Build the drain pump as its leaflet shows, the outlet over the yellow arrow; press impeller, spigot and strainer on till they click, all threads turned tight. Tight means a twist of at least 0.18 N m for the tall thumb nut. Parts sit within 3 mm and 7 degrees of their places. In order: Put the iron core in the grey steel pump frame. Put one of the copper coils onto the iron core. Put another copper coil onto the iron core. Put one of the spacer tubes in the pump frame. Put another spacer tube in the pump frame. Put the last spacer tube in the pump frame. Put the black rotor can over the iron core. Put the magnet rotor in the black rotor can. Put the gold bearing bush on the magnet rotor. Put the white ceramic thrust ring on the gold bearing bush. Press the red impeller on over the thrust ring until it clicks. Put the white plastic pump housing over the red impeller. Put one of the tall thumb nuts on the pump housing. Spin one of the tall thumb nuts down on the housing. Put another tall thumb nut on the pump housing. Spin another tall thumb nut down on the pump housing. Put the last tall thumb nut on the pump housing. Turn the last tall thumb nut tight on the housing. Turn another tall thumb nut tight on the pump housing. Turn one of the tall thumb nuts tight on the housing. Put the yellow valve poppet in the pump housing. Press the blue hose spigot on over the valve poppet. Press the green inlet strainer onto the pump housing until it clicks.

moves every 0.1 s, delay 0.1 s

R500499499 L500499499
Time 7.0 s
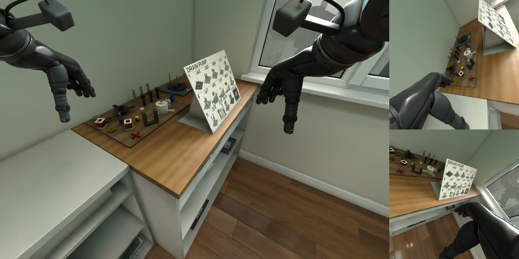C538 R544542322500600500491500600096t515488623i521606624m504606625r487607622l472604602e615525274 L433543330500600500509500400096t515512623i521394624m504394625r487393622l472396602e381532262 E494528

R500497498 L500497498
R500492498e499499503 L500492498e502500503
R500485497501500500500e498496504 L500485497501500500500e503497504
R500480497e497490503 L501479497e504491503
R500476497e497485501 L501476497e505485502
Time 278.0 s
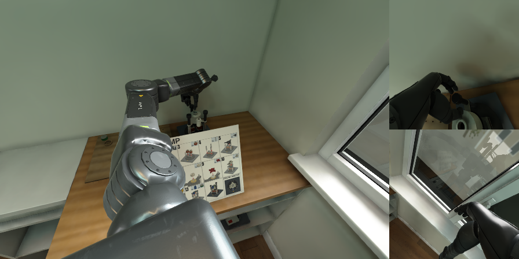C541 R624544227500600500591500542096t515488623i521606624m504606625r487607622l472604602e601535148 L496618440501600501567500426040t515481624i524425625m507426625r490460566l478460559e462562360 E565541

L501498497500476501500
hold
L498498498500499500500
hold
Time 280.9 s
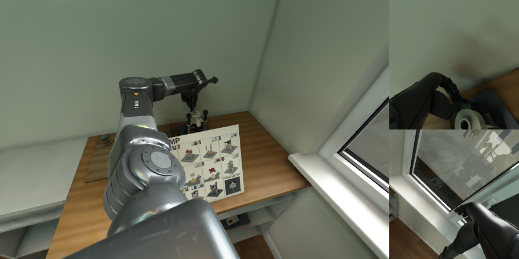C541 R624543227500600500591500542096t515488623i521606624m504606625r487607622l472604602e601535148 L496618439500600500540500409017t517469624i523436625m506438625r490459557l478459552e455558358 E565541

L500498499500530500500t500470487r499499499
L501498499500531500500
L501498499500531499500
L501499498500531499500
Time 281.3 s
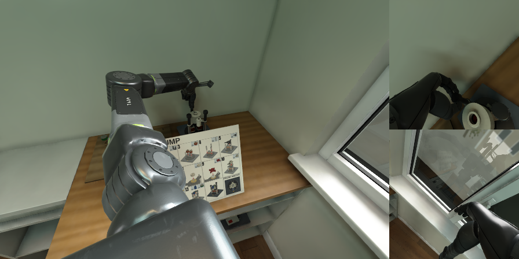C541 R624543227500600500591500542096t515488623i521606624m504606625r487607622l472604602e601535148 L496618439499600499499499400017t518469624i523436625m506438625r490458556l478458551e448553355 E565541

L501498498500530499500
L501498498500530500500
L501498498500531500500
L501498498500531500500t498470487r500499500
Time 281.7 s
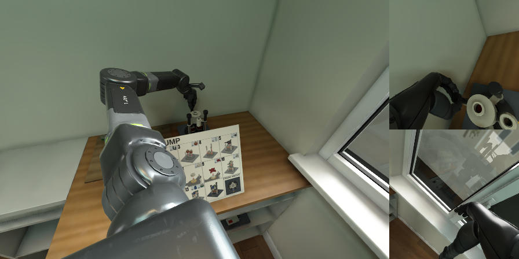C541 R624543226500600500591500542096t515488623i521606624m504606625r487607622l472604602e601535147 L496618439500600499455499411017t518469624i523435625m506438625r489458556l478458551e445550353 E565541

L501498498500531500500
L501498498500525500500
L502498498501517500500
L502498497500512500500t496470487
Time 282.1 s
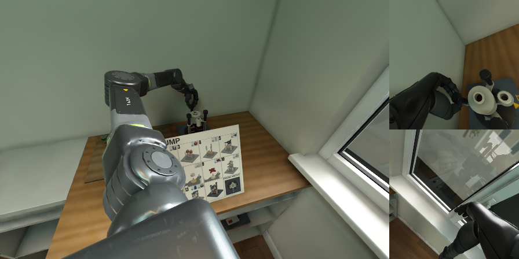C541 R624543226500600500591500542096t515488623i521606624m504606625r487607622l472604602e601535147 L496618440500600500428500430017t519469624i523435625m506439625r490457556l478458551e447553355 E565541

L502498497500511500500
L502498497500511500500
L501498497500511500500
Lt494470487
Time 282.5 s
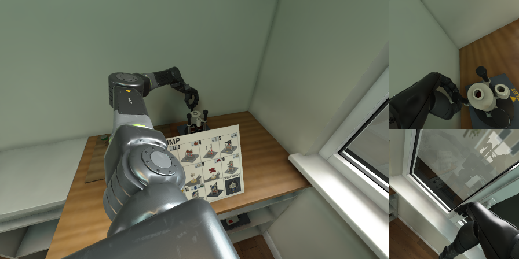C541 R624543226500600500591500542096t515488623i521606624m504606625r487607622l472604602e601535147 L496618440500600501420500441016t519469624i523435625m506439625r490457556l478458551e449554355 E565541

L502498497499504500500
hold
hold
L500498498500500500500
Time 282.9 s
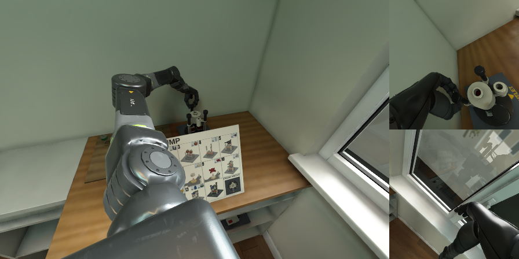C541 R624543226500600500591500542096t515488623i521606624m504606625r487607622l472604602e601535147 L496618440500600500418500443017t519469624i523435625m506439625r490457556l478458551e451555356 E565541

Lt493471487i499517494
hold
hold
L500498499500500500500t492471487i497516495
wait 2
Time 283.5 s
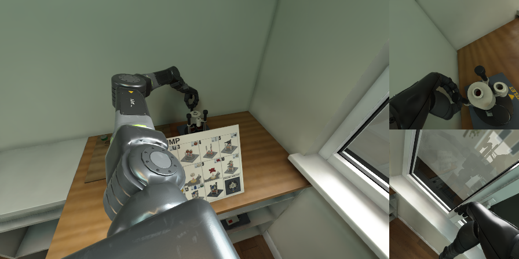C541 R624543226500600500591500542096t515488623i521606624m504606625r487607622l472604602e601535148 L496618440500600500419500442016t518469624i524436625m506439625r490457556l478458551e450555356 E565541

hold
hold
Lt495485495i499509497m500507497
Lt501500500i500501500m500501500
Lt500501500i500499500m500499500
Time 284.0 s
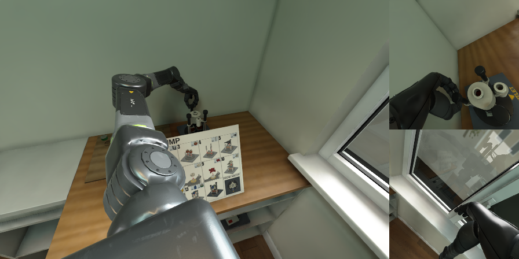C541 R624543227500600500591500542096t515488623i521606624m504606625r487607622l472604602e601535148 L496618440500600500419500442017t518469624i524435625m506439625r490457556l478458551e450555356 E565541

Lt500501500i500498500m500498500
Lt499501500i500498500m500497500
Lt499502500i500498500m500497500
L501499498t498509500i500492500m500490500r500501504l500502503
Lt498510500i500492500m500489500
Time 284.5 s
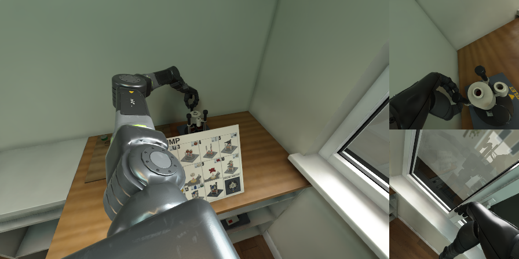C541 R624543227500600500591500542096t515488623i521606624m504606625r487607622l472604602e601535148 L496618440500600500418500442023t518472624i524432625m506436625r490457556l478458551e450555356 E565541

Lt498507500i500495500m500492500r500502507l501502506
Lt498503500
Lr500499503
Lr500500502l500500502
